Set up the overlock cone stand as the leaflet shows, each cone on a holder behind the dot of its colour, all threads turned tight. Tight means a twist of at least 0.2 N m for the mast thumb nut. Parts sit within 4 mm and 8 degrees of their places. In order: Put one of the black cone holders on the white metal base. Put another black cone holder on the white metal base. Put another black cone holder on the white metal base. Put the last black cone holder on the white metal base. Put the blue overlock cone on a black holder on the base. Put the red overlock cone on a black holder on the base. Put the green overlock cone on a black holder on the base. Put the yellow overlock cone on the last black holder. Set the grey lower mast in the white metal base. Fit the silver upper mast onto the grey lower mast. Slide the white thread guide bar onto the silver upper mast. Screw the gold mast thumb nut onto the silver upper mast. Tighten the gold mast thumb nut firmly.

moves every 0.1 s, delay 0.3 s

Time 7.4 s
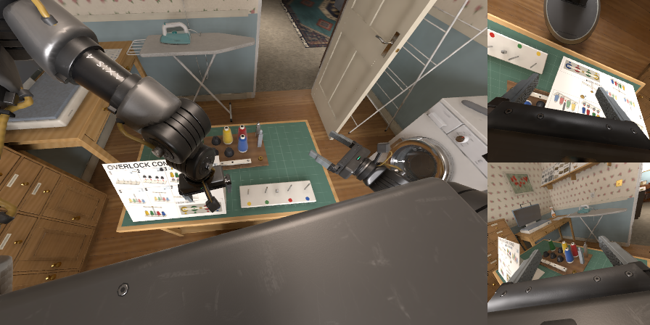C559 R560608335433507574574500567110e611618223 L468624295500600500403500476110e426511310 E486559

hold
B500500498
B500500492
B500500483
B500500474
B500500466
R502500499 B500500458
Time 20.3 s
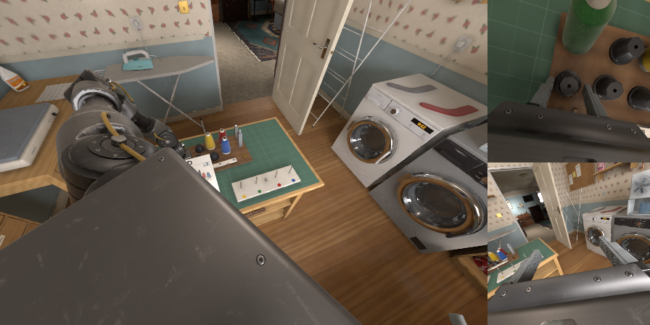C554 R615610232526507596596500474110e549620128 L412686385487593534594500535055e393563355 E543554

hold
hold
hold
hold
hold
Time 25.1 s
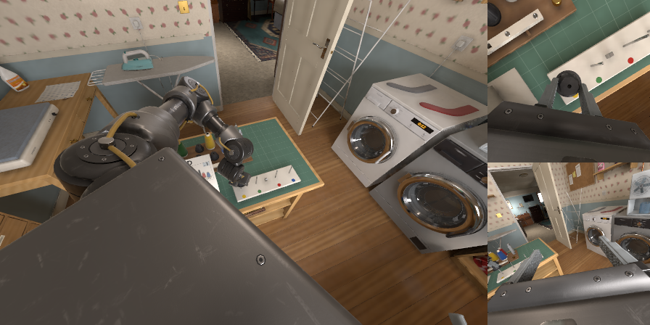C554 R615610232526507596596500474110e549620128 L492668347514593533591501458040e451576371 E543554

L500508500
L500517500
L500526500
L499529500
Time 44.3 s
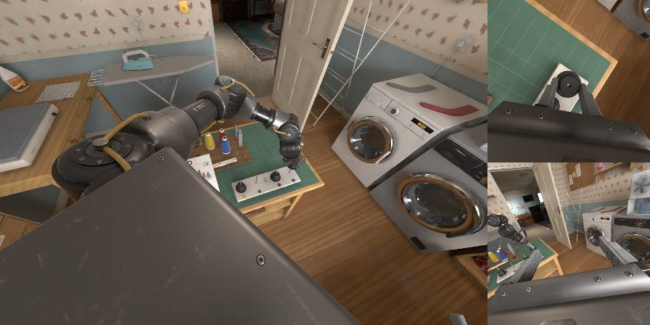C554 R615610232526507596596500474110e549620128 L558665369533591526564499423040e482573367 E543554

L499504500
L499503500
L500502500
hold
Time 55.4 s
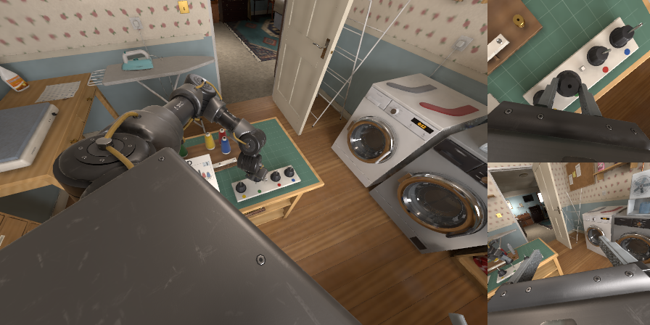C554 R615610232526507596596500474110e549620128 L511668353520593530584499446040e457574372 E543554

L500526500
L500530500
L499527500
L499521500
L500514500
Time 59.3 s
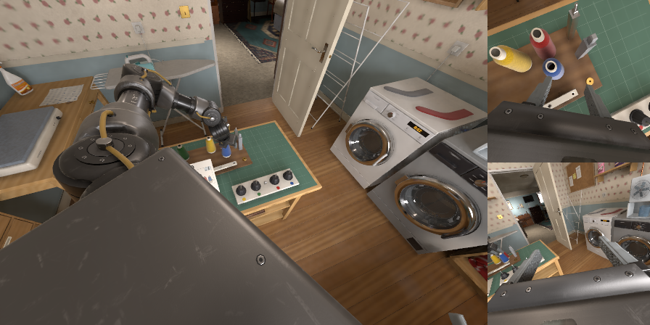C554 R616610232526507596596500474110e549620128 L475668404513591539595500470063e418565368 E543554

L497499505
Le501497501
hold
hold
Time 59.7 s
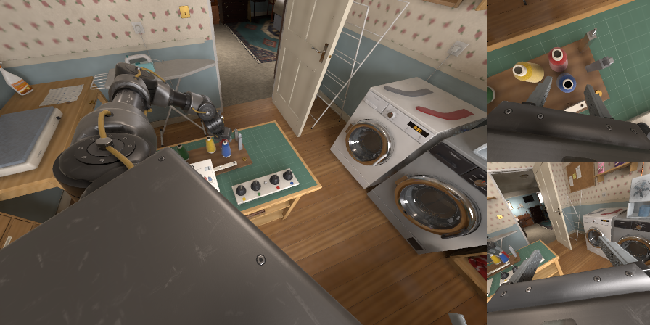C554 R616610232526507596596500474110e549620128 L468666412511591540597500474063e415564367 E543554

L500500499
L500505499
L501515499
L500525498
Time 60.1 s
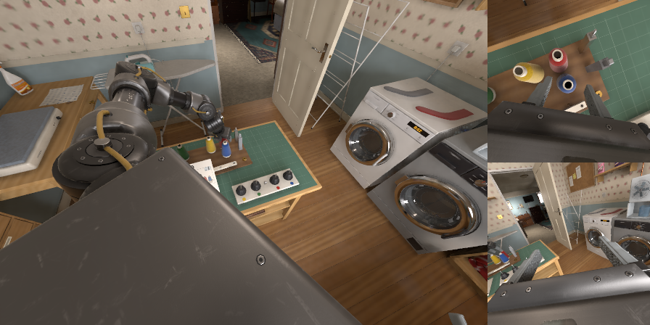C554 R616610232526507596596500474110e549620128 L468666412511591541597500474063e415563367 E543554

L500531499
L500528499
L500522500
L500513500
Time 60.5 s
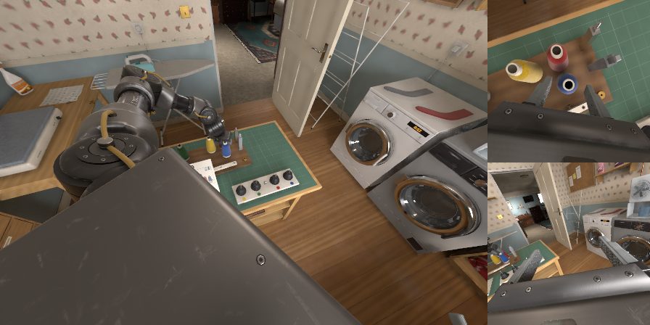C554 R616610232526507596596500474110e549620128 L468674412511591540597500474063e418567368 E543554

hold
hold
hold
L500500500501500500471
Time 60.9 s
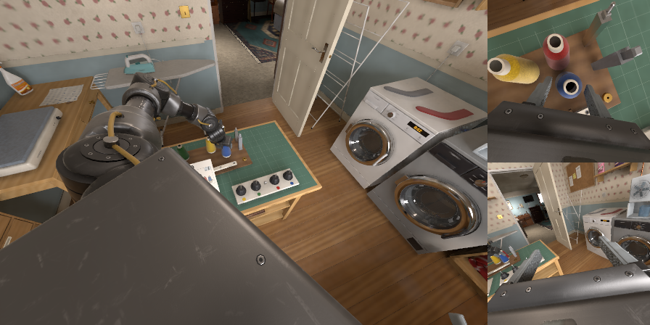C554 R616610232526507596596500474110e549620128 L468681412511591540597500474063e420571368 E543554

hold
hold
hold
hold
hold
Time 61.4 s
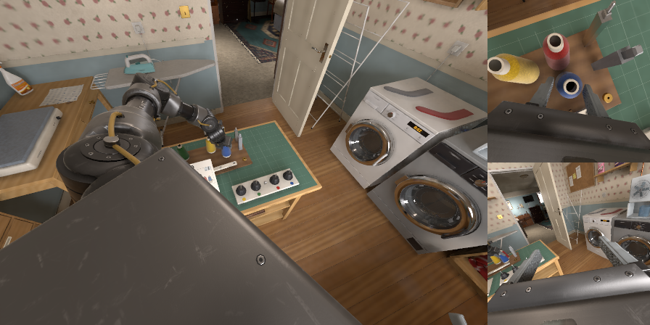C554 R616610232526507596596500474110e549620128 L468681412511590541597500474046e420571368 E543554

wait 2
L502488499
L505477498500501500500
L515466494500503500500
L525463488500505500500e501481504
L537465482500507500500
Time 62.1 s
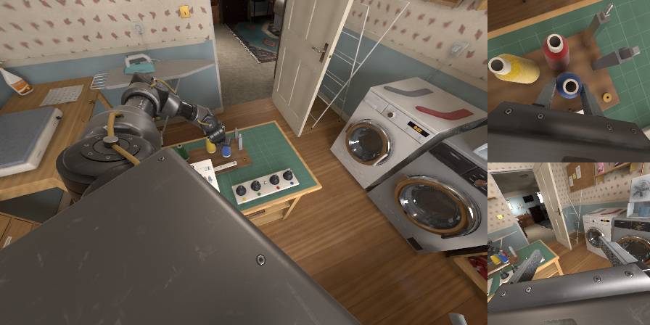C554 R616610232526507596596500474110e549620128 L469678412511590541596500474046e420571367 E543554

L544470480500508500500
L549475478499509500500
R500500500 L550479478500510500500
L552483476500510500500
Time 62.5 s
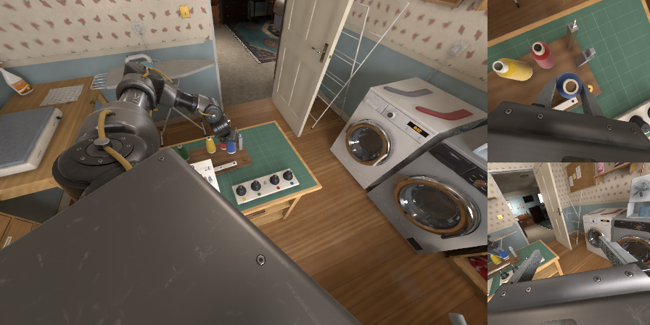C554 R616610232526507596596500474110e549620128 L479665407514590541594500467046e420564369 E543554

L552488475500510500500e538497509
L553493475500511500500e544499507
L553497475500511500500
L554499475500510500500
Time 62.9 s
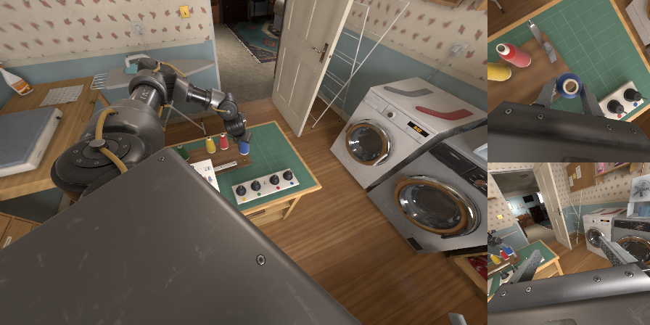C554 R615610232526507596596500474110e549620128 L501657396520590538588500453045e434562373 E543554

L553499475500510500500
L553499475500511500500
L552500475500511500500
L553500475500510500500e548503494
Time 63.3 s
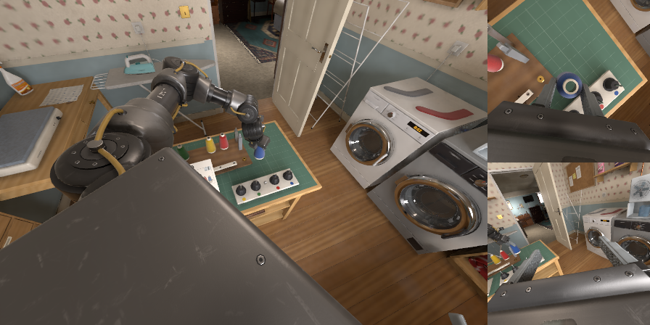C554 R615610232526507596596500474110e549620128 L522656386525590535581500441045e451563374 E543554

L553500474500510500500e548502492
L550501476500510499500e544502490
L545503478500509499500
L533506484500507500500
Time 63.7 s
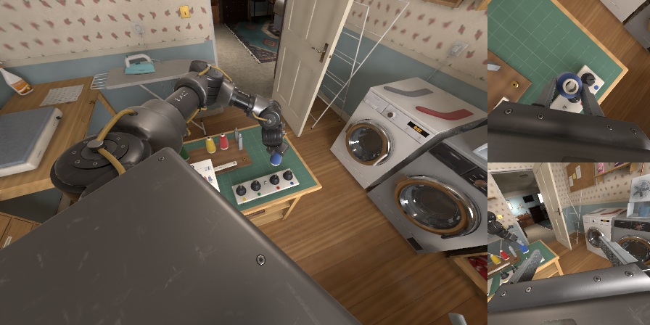C554 R615610232526507596596500474110e549620128 L543656376529591531572501430045e470565372 E543554

L522507489500505500500
L510505494
L503502498
hold
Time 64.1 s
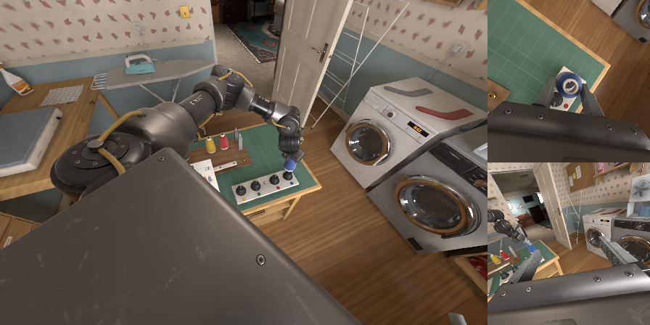C554 R615610232526507596596500474110e549620128 L557659370532591528564501423045e482567368 E543554

hold
L500509500500500499500
L500519501501500499500
L500530501
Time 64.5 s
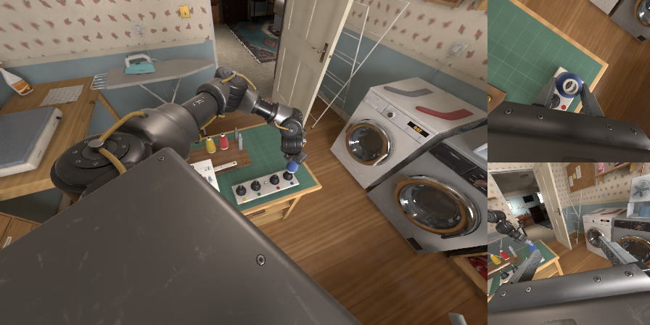C554 R615610232526507596596500474110e549620128 L558659369533590527564500423045e483567368 E543554

L500534501
L500532500
L500525500
L500516500
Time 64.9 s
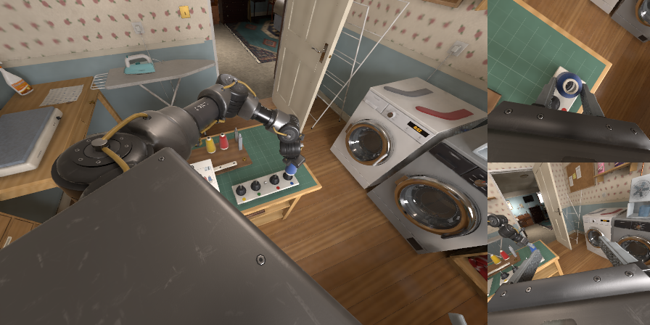C554 R615610232526507596596500474110e549620128 L558669369533590528564501423045e483574366 E543554

L499511500500500500514
hold
hold
L500500500
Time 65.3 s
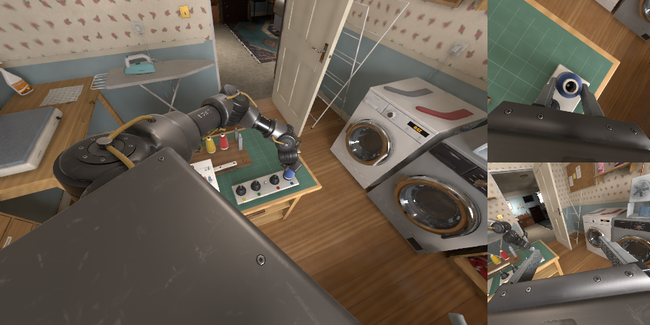C554 R615610232526507596596500474110e549620128 L558677369533590528564501423045e484579364 E543554

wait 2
L500489500
L499476501
L493464505500498499500
L483464510500497500500
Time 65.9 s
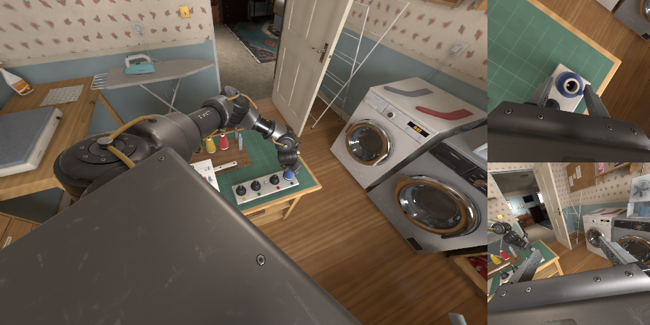C554 R615610232526507596596500474110e549620128 L558678369533590528564500423059e484580364 E543554

L468475519500494500500e473479514
L457489527500492500500
L450499531499490500500
L449500532499489500503
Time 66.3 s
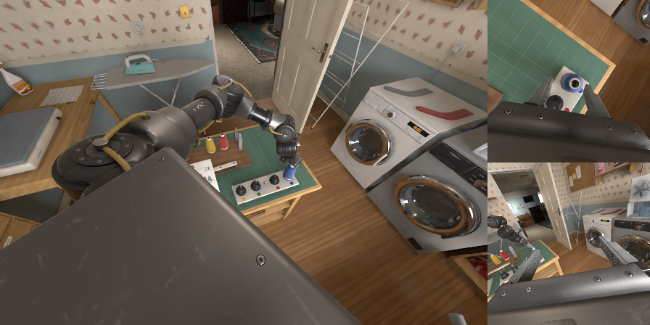C554 R615610232526507596596500474110e549620128 L554665372533590529566500425059e479573368 E543554

L449500531499490501500
L449500531500490501500
L450500531500490500500
L450500531500490500500
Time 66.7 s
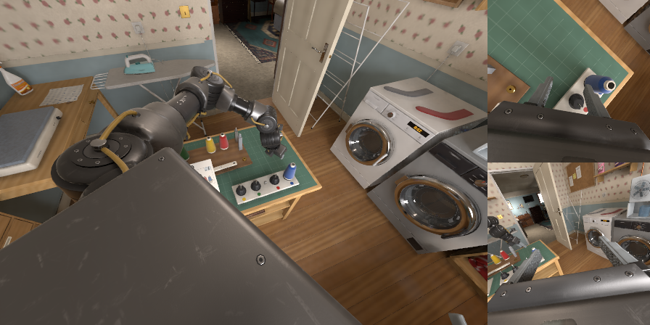C554 R615610232526507596596500474110e549620128 L533663385528590533577500436061e460568373 E543554

L450500531500490500500e463492500
L449500531500490500500
L449500532500489500500
L449500531500490501500
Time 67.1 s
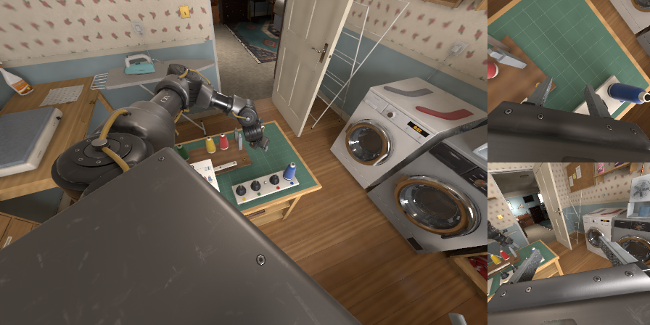C554 R615610232526507596596500474110e549620128 L515663396524590536584500445062e447567373 E543554

L450500530500490501500
L449500531500490500500
L450500530500490500500
L449500531500490500500
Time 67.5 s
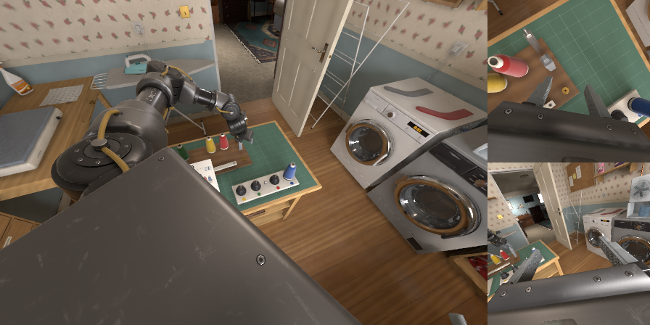C554 R615610232526507596596500474110e549620128 L496663409518590539590500457062e434565372 E543554

L453502529500490500500e482495495
L456504527500491500500
L466506520500493500500
L478507513500496500500
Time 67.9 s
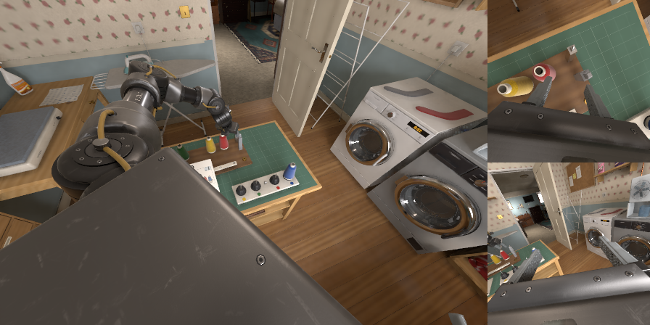C554 R615610232526507596596500474110e549620128 L476664421513590541595500470062e423564370 E543554

L489505506
L496502503
hold
hold
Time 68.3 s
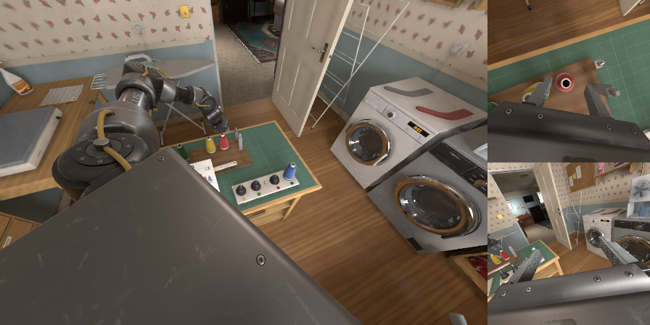C554 R615610232526507596596500474110e549620128 L464666428510591541598500478062e419564369 E543554

hold
L500510499
L500521499500499500500
L500530498
L501530499
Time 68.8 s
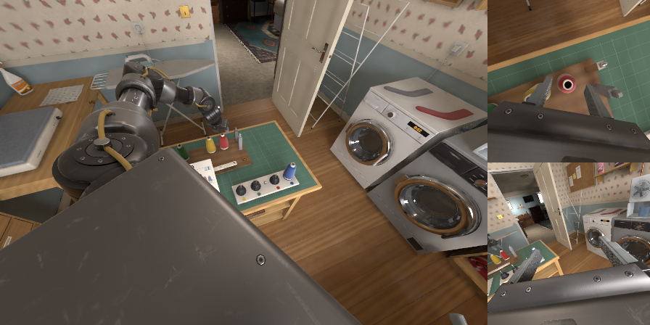C554 R615610232526507596596500474110e549620128 L464666429510590542598500478062e419564369 E543554

L501525499
L501517500
L500509499
hold
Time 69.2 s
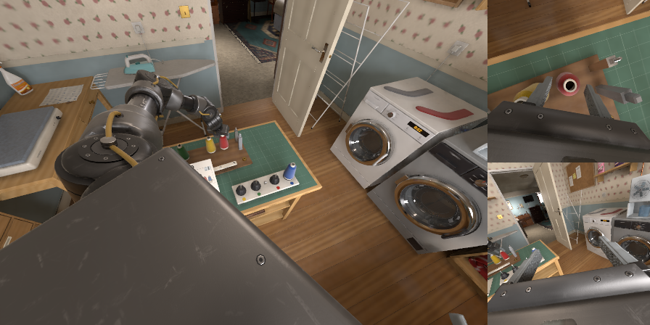C554 R615610232526507596596500474110e549620128 L464677428509591541598500479062e423570369 E543554

hold
L500500500500500501471
hold
hold
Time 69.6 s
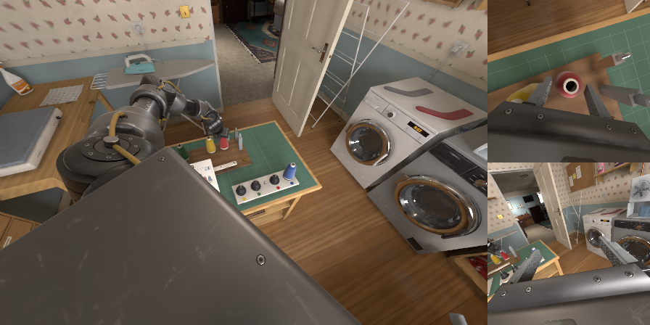C554 R615610232526507596596500474110e549620128 L464681428509591541598500479062e425573369 E543554

hold
hold
hold
hold
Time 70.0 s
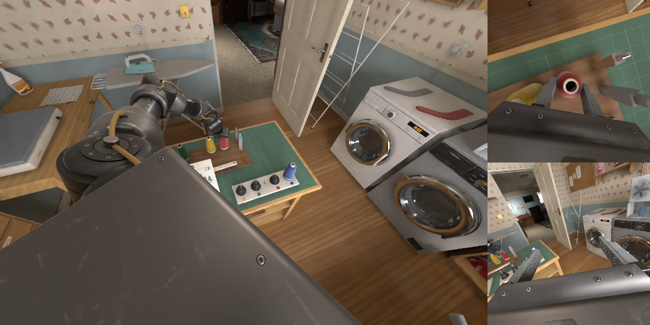C554 R615610232526507596596500474110e549620128 L464681428509591541598501479046e426573369 E543554

hold
L501488499
L502476496500501500500
L508466486500503499500
L515464473500505500500
L522465463500507500500
L527469458500508500500e489481499
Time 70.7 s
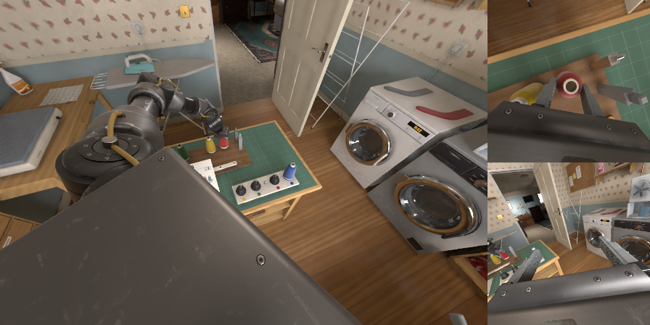C554 R615610232526507596596500474110e549620127 L464677427509591541598501478045e423570369 E543554

L531475456499509500500
L534479455499510500500
L536485455500510500500
L539489455500510500500
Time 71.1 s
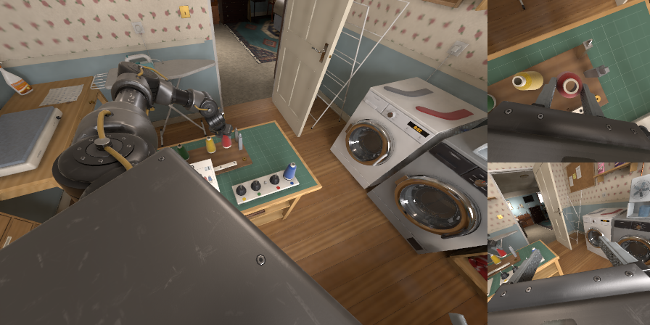C554 R616610232526507596596500474110e549620128 L473662413513590541595500469045e416561368 E543554

L541493457500510500500
L543496460499511500500
L545499461499511500500e539504509
L548500463500510500500e545504510
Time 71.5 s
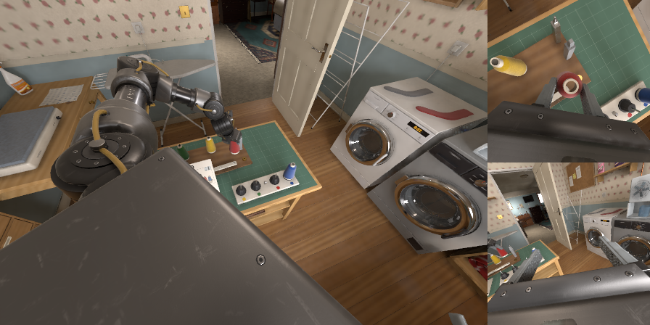C554 R616610232526507596596500474110e549620128 L487656395518590539590500456045e422561370 E543554

L549500465500510500500e550504508
L551500466500510500500
L551500469500510500500
L552500471500510500500
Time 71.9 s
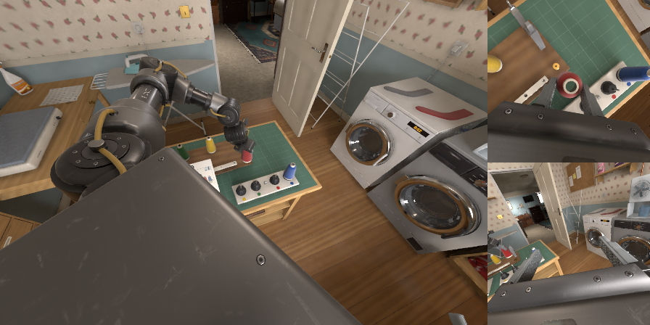C554 R615610232526507596596500474110e549620128 L502656382523591536584500446045e433562373 E543554

L550502475500510500500
L547504479500509500500e546505495
L537506485500507500500e535505495
L526507490500504500500e524505496
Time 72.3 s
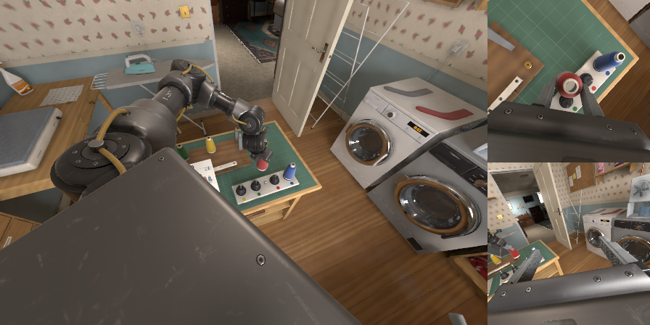C554 R615610232526507596596500474110e549620128 L522656369527591532576501435045e453565374 E543554

L512505495500502499500e512504496
L504502498e503501499
Le499500500
hold
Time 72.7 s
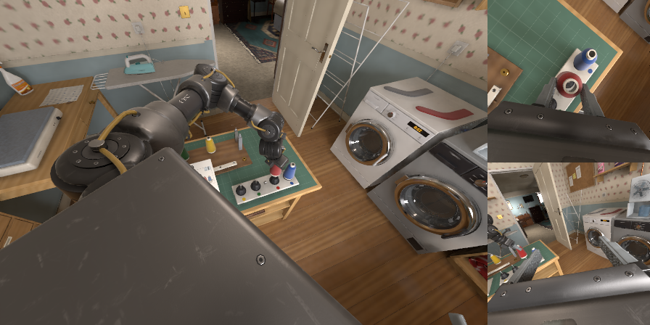C554 R615610232526507596596500474110e549620128 L536659363530591530569501428045e468567372 E543554

hold
L500508500
L499519500
L499530500
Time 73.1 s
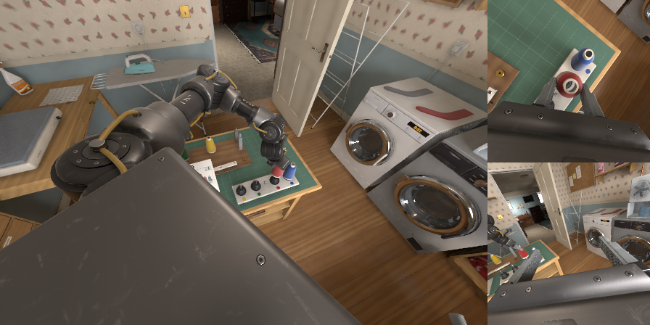C554 R615610232526507596596500474110e549620128 L538659362531590529569500427045e469567371 E543554

L499535500
L499532500
L500525500
L500516500
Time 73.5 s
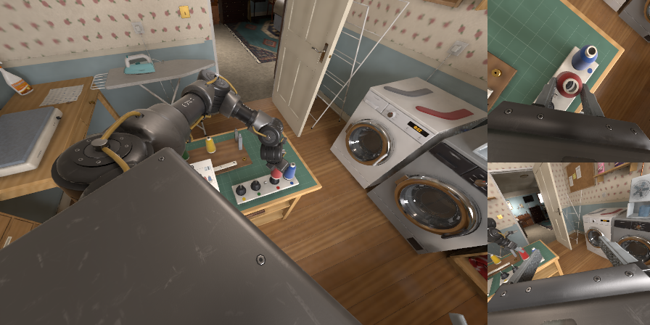C554 R615610232526507596596500474110e549620128 L538667362531591529569500427045e469574370 E543554

L500511499500500500515
L500505499
hold
hold
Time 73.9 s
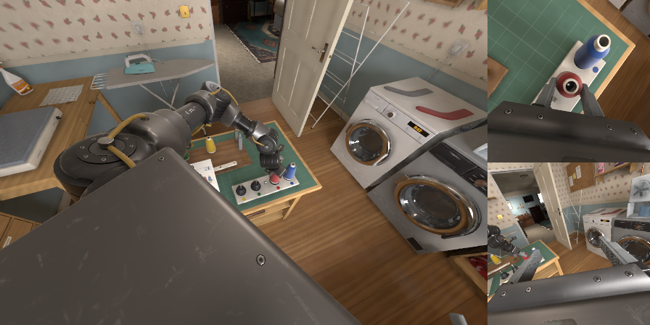C554 R615610232526507596596500474110e549619128 L538676362531591529569500427045e469579368 E543554

hold
hold
L499488500
L498476501
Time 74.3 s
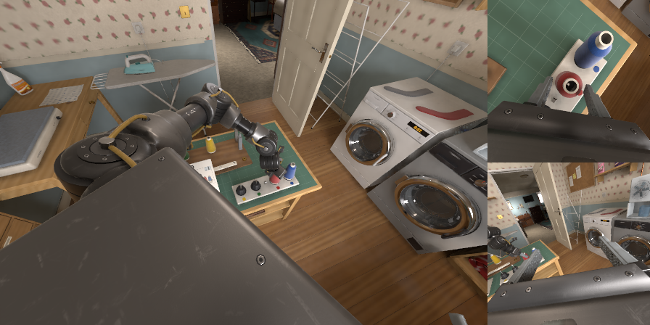C554 R615610232526507596596500474110e549620128 L538677362531591529569500427060e469579368 E543554

L490464504500498500500
L479463507500496500500e482474510
L462475512500493500500e469479509
L449490517500490500500
L441499519500488500500
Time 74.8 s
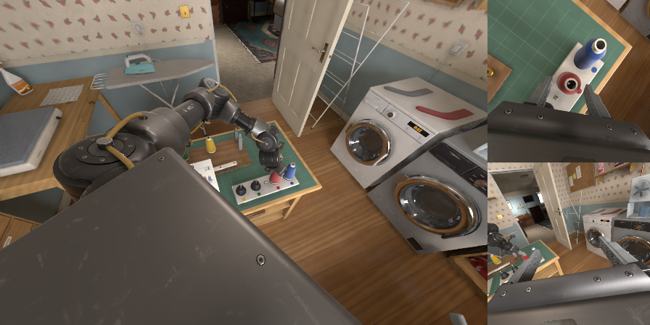C554 R615610232526507596596500474110e549620128 L536670363531590530569500428060e467575370 E543554

L441500519500488500500
L441500519500488500500
L441500519500489500500
L441500519500489501500e446490493
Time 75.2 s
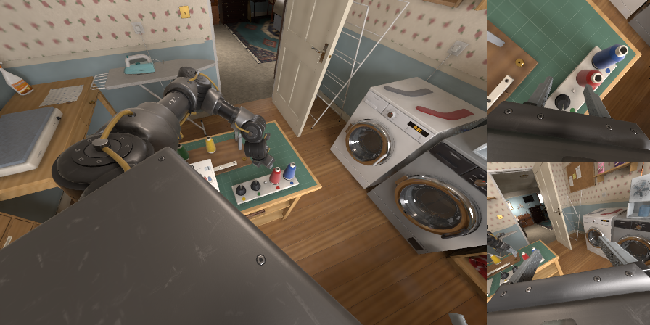C554 R615610232526507596596500474110e549620128 L519663369527590533577500437060e451569373 E543554

L441500518500489501500e449489490
L442500518500488500500e450489487
L441501519500488500500
L440500519500488500500
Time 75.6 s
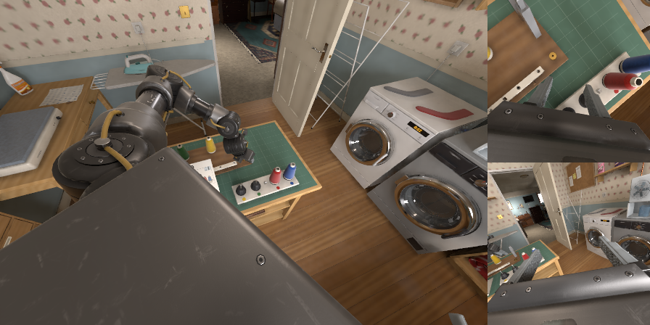C554 R615610232526507596596500474110e549620128 L496663376521590537586500449060e430567371 E543554

L441500518500489500503
L441499518500489500500
L441500518500489500500
L441500519500489500500
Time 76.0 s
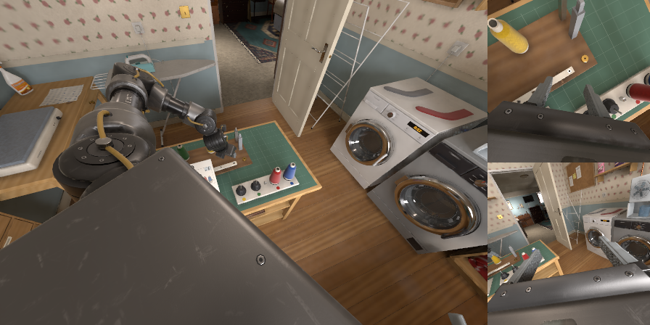C554 R615610232526507596596500474110e549620128 L473664384515591540593500464060e411563365 E543554

L441500519500488500500
L442499518500488500500
L442499518500489500500
L441500518500489500500
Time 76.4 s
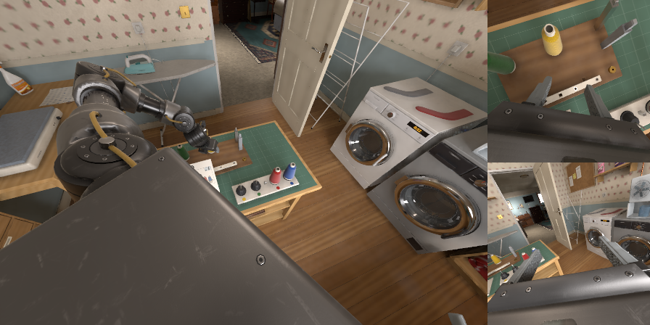C554 R615610232526507596596500474110e549620128 L450664391509591541598500478063e395559357 E543554

L442500518500489500500
L444502517500489500500
L448503516500490500500
L459506512500492500500
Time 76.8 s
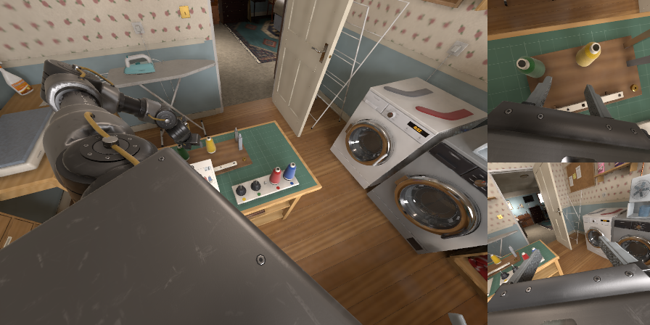C554 R615610232526507596596500474110e549620128 L427664399503591542600500494063e385555349 E543554

L473507508500494500500
L487506504
hold
L500500500
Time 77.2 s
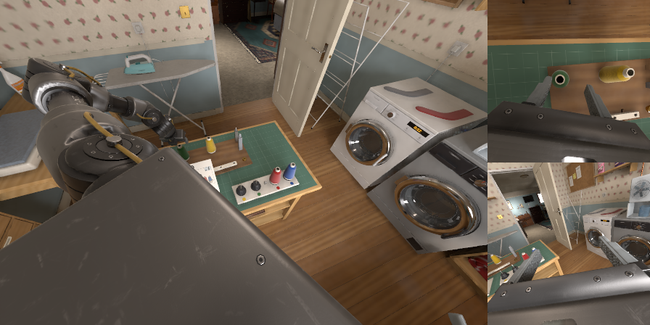C554 R616610232526507596596500474110e549620128 L406665405497591542600500508063e382553346 E543554

hold
hold
L501510499
L501521499
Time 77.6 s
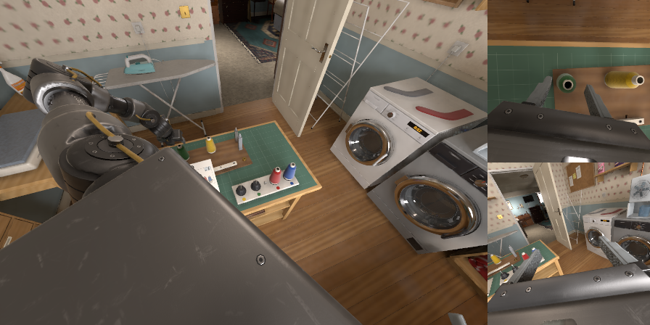C554 R615610232526507596596500474110e549620128 L404666406496591542600500510063e382553346 E543554

L502530499500500501500
L501530500
L500526499
L499518499
L500508499
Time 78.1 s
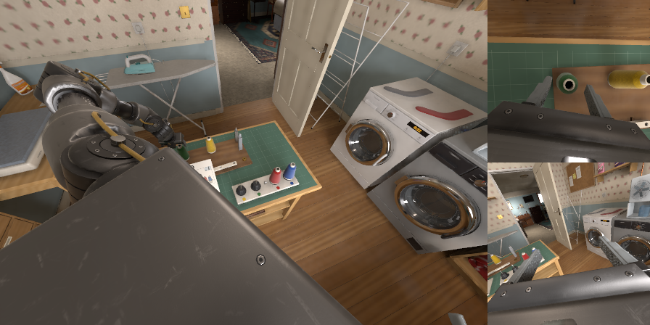C554 R615610232526507596596500474110e549620128 L404673406496591542600500510063e386557350 E543554

hold
L500500500
L500500500500500500471
hold
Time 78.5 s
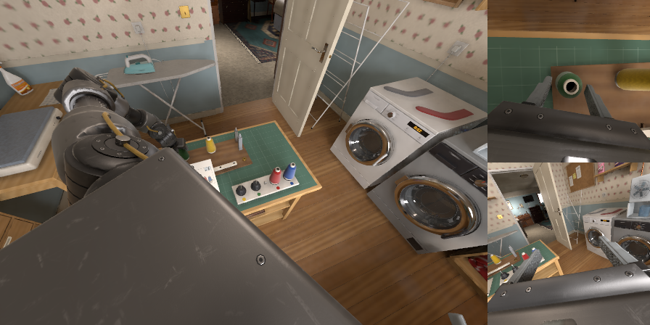C554 R615610232526507596596500474110e549620128 L404681405496591542600500510063e390561352 E543554

hold
hold
hold
hold
